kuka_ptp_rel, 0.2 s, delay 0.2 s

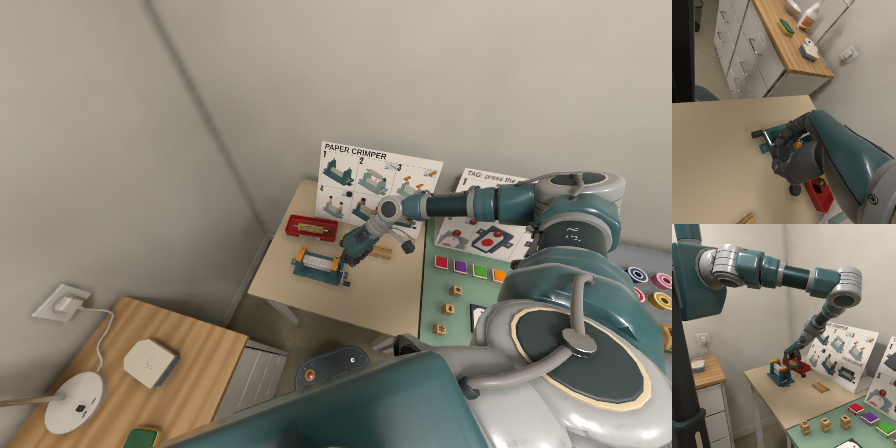R joints 63 62 -104 102 111 -41 -79, 379 -172 113, 0 -1 -100, -14 99 -1, 19, tips 15 29 124, 24 61 125, 6 65 125, -10 43 56, -22 42 51. Torso joints 871. Base. Head -17 57. Camera 119 -26 779, 52 -15 -84, -29 -96 0

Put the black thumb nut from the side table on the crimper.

PTP_REL {A1 1.81, A2 -6.22, A3 -0.01, A4 -4.19, A5 -1.02, A6 -11.26, A7 -11.25}
GRIP(4.0)
